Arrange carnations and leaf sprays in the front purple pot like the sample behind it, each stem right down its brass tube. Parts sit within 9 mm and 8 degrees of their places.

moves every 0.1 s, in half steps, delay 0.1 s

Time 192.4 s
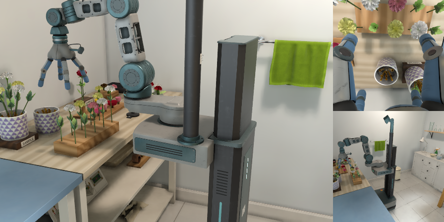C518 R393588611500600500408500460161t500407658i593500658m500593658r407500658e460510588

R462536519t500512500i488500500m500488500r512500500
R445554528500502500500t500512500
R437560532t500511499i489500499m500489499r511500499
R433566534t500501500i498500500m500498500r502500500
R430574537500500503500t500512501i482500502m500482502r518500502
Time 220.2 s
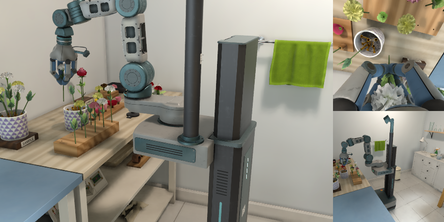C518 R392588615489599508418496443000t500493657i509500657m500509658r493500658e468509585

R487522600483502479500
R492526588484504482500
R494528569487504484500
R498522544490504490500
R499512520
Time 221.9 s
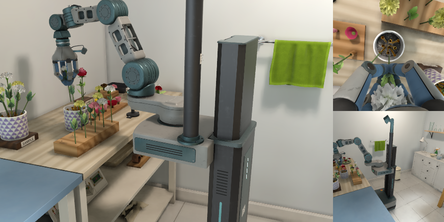C518 R389595638507600493417502445000t500493657i509500657m500509658r493500658e447518607

R502516504m501465473r534501474
R503528505i466501473m501465472
R505526504t501522485i466501473m501465472
R503518500t501522485i466501473m502465472
R501512498i466501473m502465472
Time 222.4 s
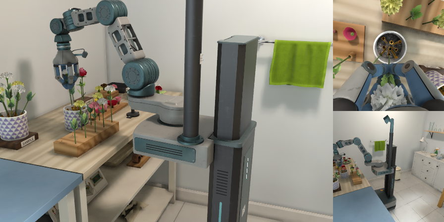C518 R390599639507599493416502445000t500493657i509500657m500509658r492500658e446518608

R498510499t501522486i466501473m502465473r534501474
R497508500t501522486i466501473m502465473r534501474
R497508500t501522486i466501473m502465473r534501474
R498508499t501522486i466501473m502465473r534501474
R500508500t501522486i466501473m502465473r534501474
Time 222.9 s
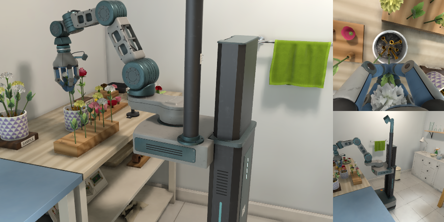C518 R390602638507600493416502445000t500493658i509500657m500509658r492500658e446519609

R496506499t501522486i466501473m502465473r534501474
R490506500t501522486i466501473m502465472r534501474
R484508500t501522486i466501473m502465472r534501474
R484510500t501522486i466501473m502465472r534501474
R490512500t501522486i467501474m502465473r534501474
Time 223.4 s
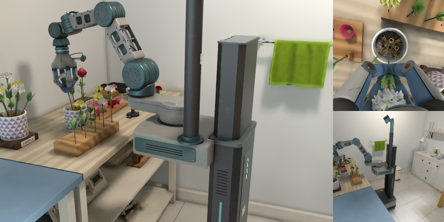C518 R387603638507600493416502445000t500493657i508500657m500509658r492500658e444520609

R498516499t501522486i467501474m502465473r534501474
R504518498t501521486i467501474m502465472r534501474
R504520498t501521486i467501474m502465472r534501474
R502516497t501521486i467501474m502465472r534501474
Rt501521486i467501474m502465472r534501474
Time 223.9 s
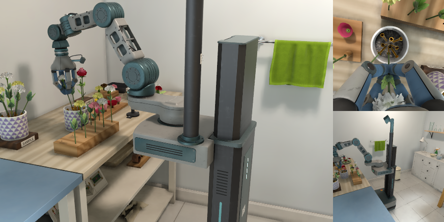C518 R387606638507600493417502445000t500493657i508500657m500509658r492500658e443520609

Rt501521486i467501474m502465472r534501474
Ri467501474m502465472r534501474
Rt501521487i467501474m502465472r534501474
R503514500t501524484i464501469m502462467r538501469
R504522498t501524483i463501468m502461466r538501468
R507530498t501524483i463501468m502461466r539501468
R508532496t501524484i463501469m502461467r539501468
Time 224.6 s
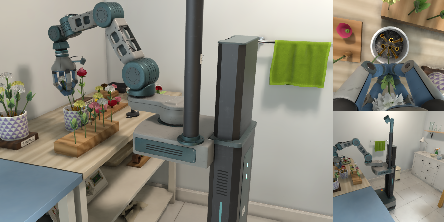C518 R388608638507600493417502445000t500493657i508500656m500509658r492500658e443520609

R508528496t501524484i463501469m502461466r539501468
R505524497t501524484i463501469m502461466r539501468
R504520498t501524484i463501469m502461466r539501468
Rt501524484i463501469m502461466r539501468
R502514497500500500500t501524484i463501469m502461466r539501468
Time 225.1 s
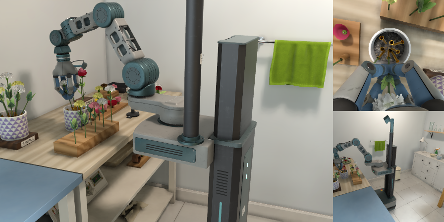C518 R389611638507600493417502445000t500493657i508500656m500509658r492500658e443520609

Rt501524484i463501469m502461466r539501468
Rt501524484i463501469m502461466r539501468
Rt501518489i471501478m502468476r531501477
R501512498t500506497i489500494m501488494r511500494
R501510498t500499500i501500500m500501500r499500500
R501506498t500497500i503500500m500503500r497500500
R500504500t500500499i500500499m500500499r500500499
R499498502t500499499i501500499m500501499r499500499
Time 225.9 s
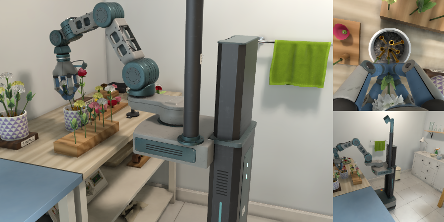C518 R389611637507600493417502445002t500491657i510500657m500511658r490500659e443520609

R497490500t500495500i506500500m500505500r493500500
R495478503t500480500i521500500m500519499r479500499
R492468504t500490501i509500501m500506500r493500500
R489460507t500487500i514500501m500513500r488500499
R488456506t500495500i507500500m500506500r495500499
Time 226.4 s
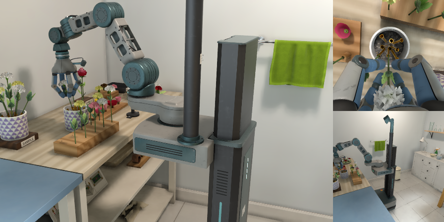C518 R388607638507600493417502445028t500476657i524500657m500523658r476500658e443520609

R486452504t500484500i518500500m500519499r483500499
R486452504t500485500m500516500r484500500
R489450501500500503500
R493448492502500507500t500497500i503500500m500504500r495500500
R506446464509502515500t500494500i507500500m500507500r493500500
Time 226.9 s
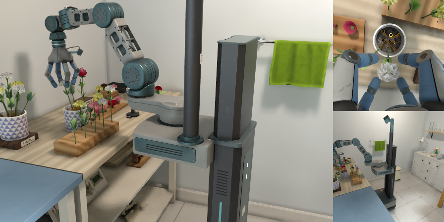C518 R384594639505600494417501445065t500458657i541500657m500541658r459500658e444519608

R519448434514504524500i506500500
R532454411518506529500e605448399
R538462403518510529500
R541474400516512525500
R544480399512512520500
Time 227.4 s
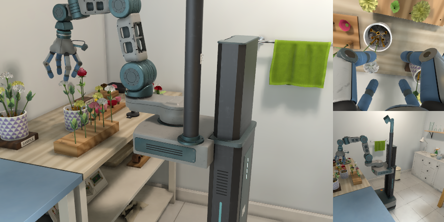C518 R389583622485599506415490449076t500453657i547500657m500547658r453500658e464510590

R545488401509512515500
R545494401505512509500
R545502401500514503500
R547508402497514498500
R546514404496514492500
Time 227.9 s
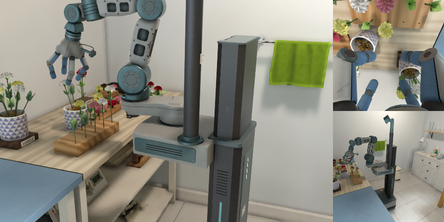C518 R400580596473595516411482458076t500453657i547500657m500548658r453500658e488512574

R544520405494514485500
R545528408492514478500
R544534412488512473500
R540538417487510472500
R537542427485510470500
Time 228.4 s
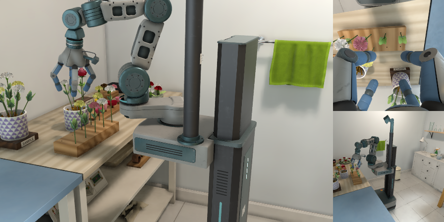C518 R413586572488598513405492470076t500453657i547500657m500548658r453500658e491512568

R529544441487508472500
R519540456487506477500
R510524477493504487500
R502508494
R500500500
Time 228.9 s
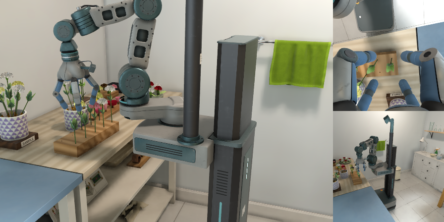C518 R420596557509599504403510477076t500453657i547500657m500548658r453500658e483510564

hold
hold
hold
hold
R500502503
hold
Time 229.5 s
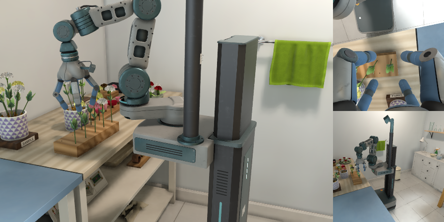C518 R420596557509599503403510477076t500453657i547500657m500548658r453500658e482510564

hold
hold
R488516506t500506500i494500500m500493500r506500500
R477534513t500512500i488500500m500487500r512500500
R471548518t500512500i488500500r512500500
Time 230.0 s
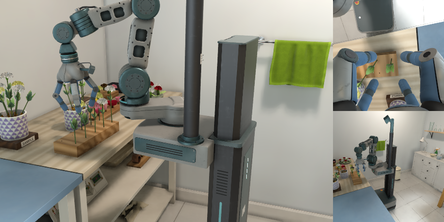C518 R418599559510599503403510477065t500459658i543500657m500542658r458500658e479510564

R472550516t500506499i491500498m500490498r510500498
R479546511t500502500i496500500m500497500r503500500
R485540509t500507498i490500497m500488497r511500497
R493532505t500499500i501500500m500500501r499500500
R499528502t500499501i502500501m500502501r498500501
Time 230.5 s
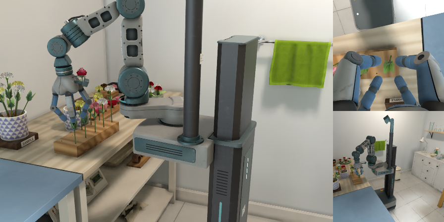C518 R413610562510599503403510477043t500468656i531500656m500530656r470500656e469509564

R500526500
R500526500t500503500i498500501m500499500r502500501
R501528498t500506498i492500498m500490497r509500497
R500528500t500505500i496500500m500495500r504500500
R500526500t500504501i496500501m500496501r504500501
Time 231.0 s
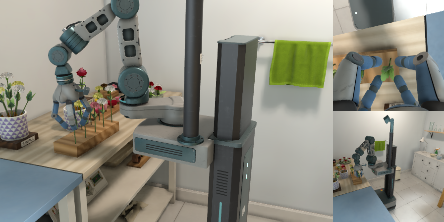C518 R413617562510599503403510477040t500470656i530500656m500528656r471500656e464509564

R500526500t500508501i492500501m500493501r507500501
R500526500t500512500i489500500m500489500r511500500
R500524500t500505499i496500499m500497499r504500499
R500516500t500508497i488500495m500488495r512500495
Rt500503500i496500500m500497500r504500500
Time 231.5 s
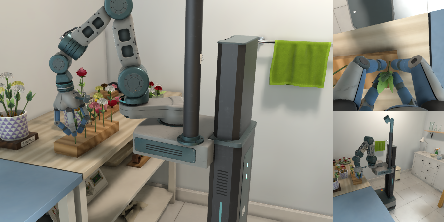C518 R413624562510599503403510477019t500481656i520500656m500519656r481500656e459510564

Ri498500501r502500501
Rt500502501i500500502m500500502r500500502
Rt500504500i498500501m500497501r502500501
Rt500504501i496500501r504500501
Rt500504500i496500500m500496500r504500500
Rt500505500i495500500m500495500r505500500
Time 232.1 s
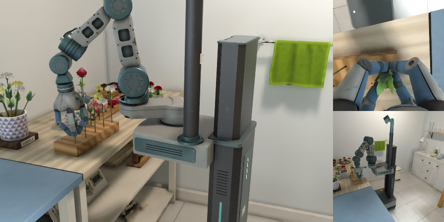C518 R413624562509599503403510477008t500487658i515500658m500514657r486500658e459510564

Rt500506500i495500500m500495500r505500500
Ri495500500m500495500r505500500
Rt500505499i494500499m500494499r507500499
Rt500508495i490500494m500490494r511500494
Rt500517489i477500485m500477485r523500485
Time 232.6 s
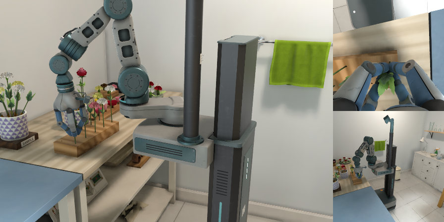C518 R413624562509599503403510477002t500490659i512500659m500511659r489500659e459510564

Rt500522485i470500478m500469477r529500478
Rt500517490i477500485m500474483r523500485
Rm500474482r522500485
hold
Rt500516490
hold
R500490500
R500470500
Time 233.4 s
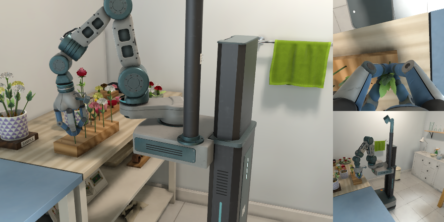C518 R413624562509600503403510477000t500493657i509500657m500510658r492500657e459510564

R500448503499498502500
R501430506500498503500
R497424523503496510500t500517489i476500483m500472480r523500484
R489428550505492519500t500519487i473500480m500469477r526500481
R480438574509488525500t500521486i470500477m500466474r529500478e566506516
